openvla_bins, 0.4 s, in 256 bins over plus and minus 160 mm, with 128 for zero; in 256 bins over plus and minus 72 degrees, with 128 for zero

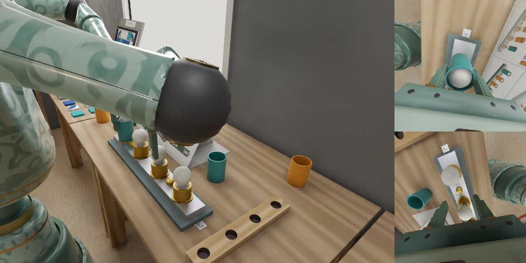R -74 47 638, -2 88 48, -86 23 -45, 60. L -253 -23 883, -2 88 48, 80 -27 54, 56. Base. Camera 1298, 2 -88 -48

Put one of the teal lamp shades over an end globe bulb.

128 128 128 128 128 128 138 128 128 128 128 128 128 164 128 128 128
